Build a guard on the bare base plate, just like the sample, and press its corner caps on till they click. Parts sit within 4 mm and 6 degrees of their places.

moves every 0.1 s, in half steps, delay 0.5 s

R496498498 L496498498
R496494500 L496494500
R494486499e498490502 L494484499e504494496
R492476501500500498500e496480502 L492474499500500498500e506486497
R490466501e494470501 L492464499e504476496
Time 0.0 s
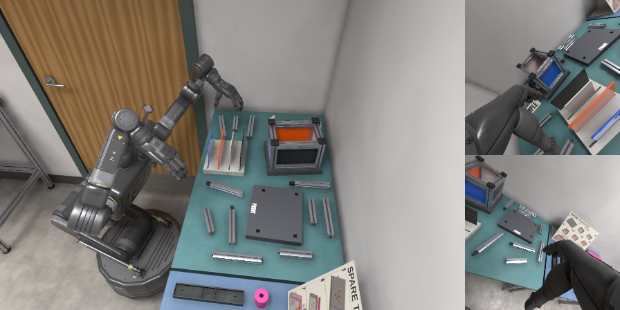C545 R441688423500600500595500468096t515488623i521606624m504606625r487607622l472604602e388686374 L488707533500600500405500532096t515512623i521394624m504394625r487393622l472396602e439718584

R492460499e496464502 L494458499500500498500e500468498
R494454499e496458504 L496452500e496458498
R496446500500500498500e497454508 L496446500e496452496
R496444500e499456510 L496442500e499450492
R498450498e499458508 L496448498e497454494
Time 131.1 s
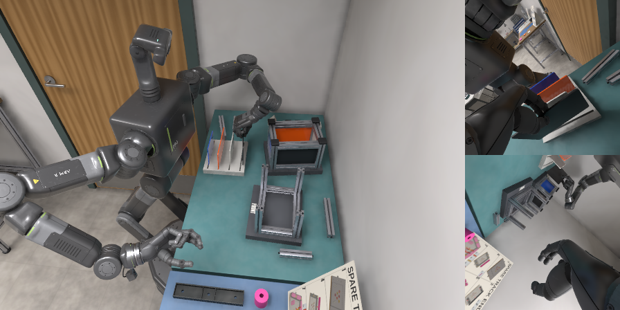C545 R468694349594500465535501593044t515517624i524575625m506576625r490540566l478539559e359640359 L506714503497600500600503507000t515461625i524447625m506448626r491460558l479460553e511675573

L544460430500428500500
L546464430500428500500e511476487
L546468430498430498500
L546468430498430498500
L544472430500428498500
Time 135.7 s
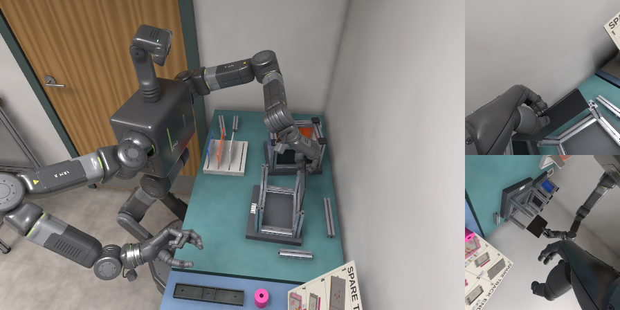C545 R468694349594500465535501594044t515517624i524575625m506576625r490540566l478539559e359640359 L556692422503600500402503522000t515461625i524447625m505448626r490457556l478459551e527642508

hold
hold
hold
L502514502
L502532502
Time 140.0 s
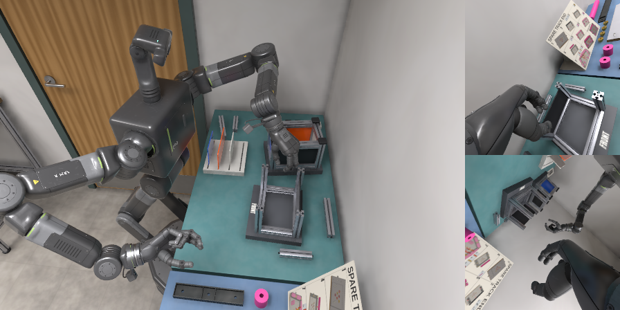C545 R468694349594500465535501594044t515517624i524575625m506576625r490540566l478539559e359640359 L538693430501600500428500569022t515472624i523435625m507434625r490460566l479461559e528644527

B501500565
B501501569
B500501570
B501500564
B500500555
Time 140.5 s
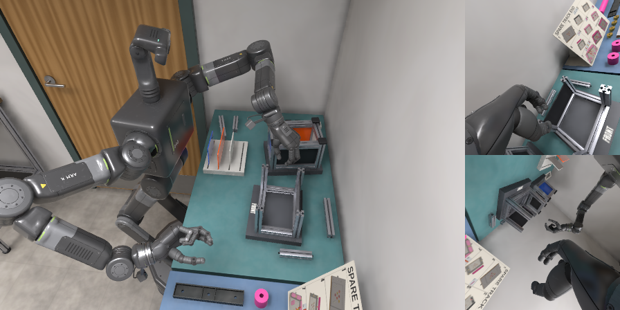C545 R480694353597500475525501597044t515517624i524575625m506576625r490540566l478539559e371640352 L541693442501600500421500561022t515472624i523435625m507434625r490460566l479461560e521644537

B500500540
B500500523
hold
hold
hold
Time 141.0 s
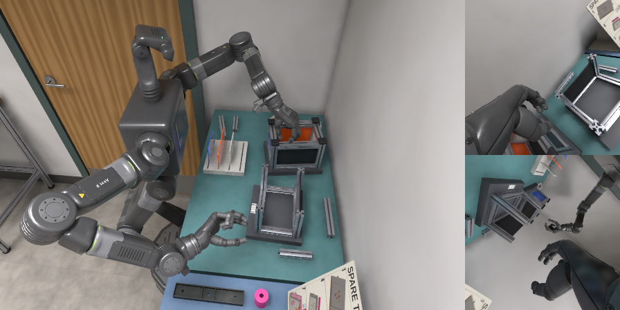C545 R507694370600500499501501600044t515517624i524575625m506576625r490540566l478539559e399640342 L545693470500600500408500540022t515472624i523435625m507434625r490460566l479461560e503644557

hold
L481504514500526500500t500503500i500497500m500497500
L462510527500552500500t500505500i500495500m500495500
L453512536498566500500
L452512538498568500500
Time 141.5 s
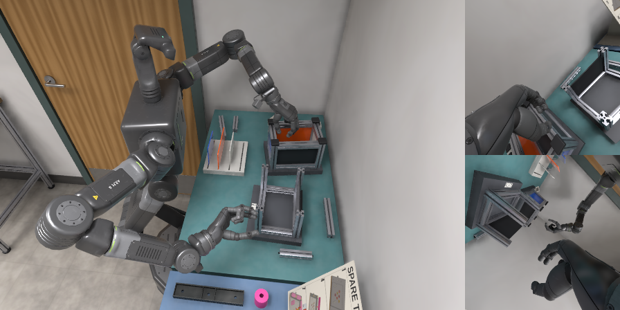C545 R510694372600500502498501600044t515517624i524575625m506576625r490540566l478539559e405640341 L544693473500600500407500537022t515472624i523435625m507434625r490460566l479461560e499644559

L453512534498568500500
L455512530498566500500e472534544
L457512528500566500500e477530534
L459514531500568500500e482532526
L459514531500568502500
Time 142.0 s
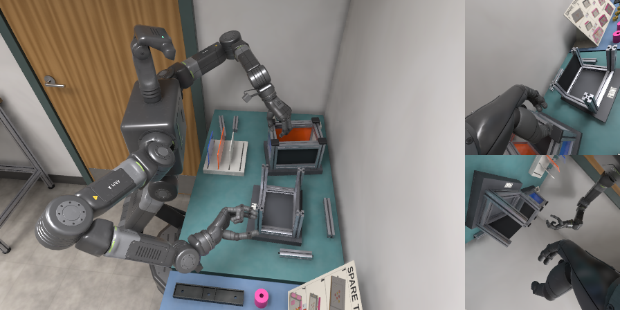C545 R510694372600500502498502600044t515517624i524575625m506576625r490540566l478539559e404640341 L534696480501600500434501575032t515477624i523430625m507429625r490460566l479460560e493650572

L461514531500568502500
L463514529500566502500
L463514529498566502500
L461516529498568502500
L462516527500568500500e507516495
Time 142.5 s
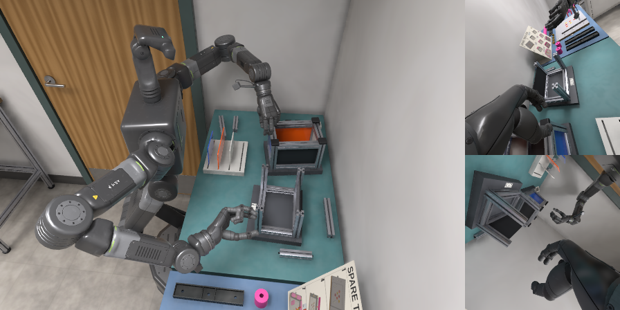C545 R510694372600500502498501600044t515517624i524575625m506576625r490540566l478539559e404640341 L524699486501600499481501598032t515477624i523430625m507429625r490460566l479460560e488659580

L462518527500568500500e511510489
L464518527502566502500
L461520529502568502500
L464518527500566500500
L461522529500566500500
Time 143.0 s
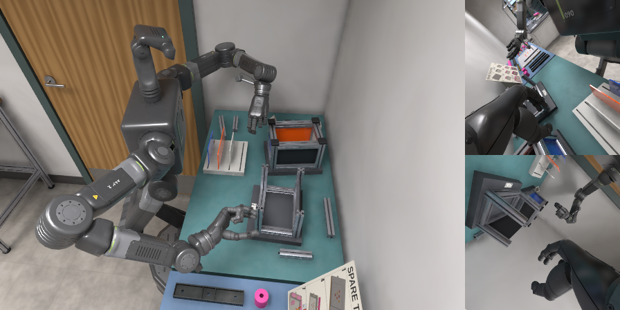C545 R510694372600500502498501600044t515517624i524575625m506576625r490540566l478539559e405640341 L514703493500600498539502592032t515477624i523430625m507429625r490460566l479460560e488666580

L459524529500566502500e514510483
L459526529502568502500e514510483
L461530529502566502500e514512481
L461540529500566500500e509520487
L464550525500562500500e509510489
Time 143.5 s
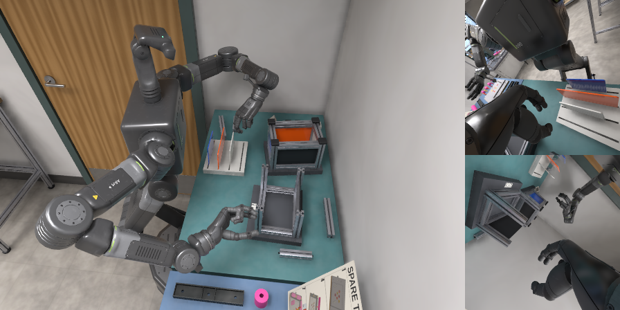C545 R510694372600500502498501600044t515517624i524575625m506576625r490540566l478539559e404640341 L504708499499600498583502555032t515477624i523430625m507429625r490460566l479460560e491670577

L474556518500546502500e509502489
L489554511502528502500
L497534506
L500514502500504500500
L502500502
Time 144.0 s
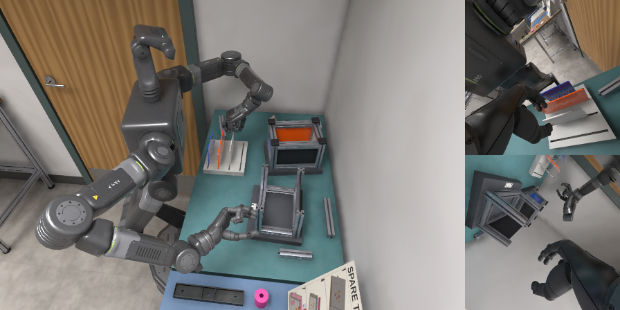C545 R510694372600500502498501600044t515517624i524575625m506576625r490540566l478539559e404640341 L494717506497600499600503500032t515477624i523430625m507429625r490460566l479460560e494674573

L502500502
hold
hold
hold
L504500502
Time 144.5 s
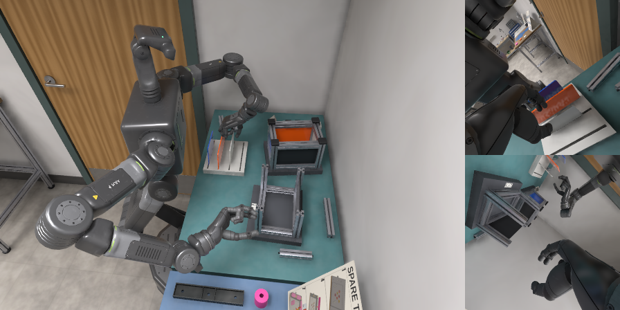C545 R510694372600500502498501600044t515517624i524575625m506576625r490540566l478539559e404640341 L492725507497600500599503487032t515477624i523430625m507429625r490460566l479460560e495675572

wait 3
L498518502t500495500i500504500m500504500
L498538502
L498548502t500495500i500504500m500504500
L500542502t500496500i500504500m500504500
L500532502t500496500i500504500m500504500
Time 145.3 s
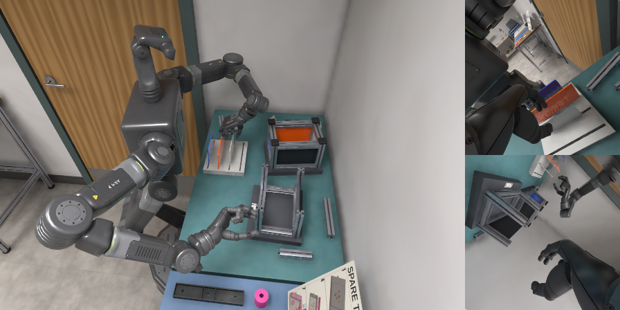C545 R510694372600500502498501600044t515517624i524575625m506576625r490540566l478539559e404640341 L493725507497600500599503487032t515477624i523430625m507429625r490460566l479460560e495675572

L502522502i500504500m500504500
Lt500496500i500504500m500504500
Lt500496500i500504500m500504500
Li500505500m500504500
Lt499496500i500505500m500504500
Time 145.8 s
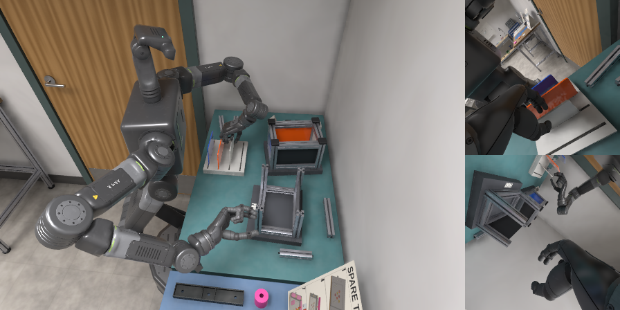C545 R510694372600500502498501600044t515517624i524575625m506576625r490540566l478539559e404640341 L492735507496600500599504487019t515470624i523436625m507436625r490460566l479460560e494680571

Lt499496500i500505500m500504500
Lt500496500i500505500m500504500
Lt500496500i500505500m500505500
Lt500501500i500501500m500505500
Lt500498499i500502499m499500500
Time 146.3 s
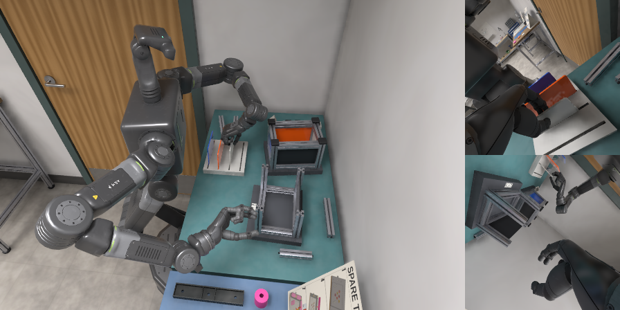C545 R510694372600500502498501600044t515517624i524575625m506576625r490540566l478539559e404640341 L492736507497600500599503487006t515464624i523443625m507442625r490460566l479460560e494681571

Lt501490497i499505498m499502498r500500499l500500499
Lt502483494i498507497m499504497r500500497l500500497
Lt502481493i498508496m500507496
Li498509496r500500497
Lt502484494r500500497l501499498
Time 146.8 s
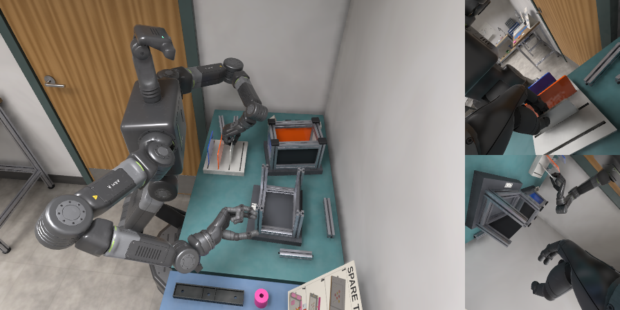C545 R510694372600500502498501600044t515517624i524575625m506576625r490540566l478539559e404640341 L492736507497600500599503487002t515463625i524446626m506446625r490460566l479460560e494681571

L500482502m499507497l501499498
L502458502500498500500r500500497l501499498e501472506
L506432497500492498500r500500497l500500498
L513414487500484500500
L531408469500472500500r500499498l500500498
L551408448500458500500e523456472
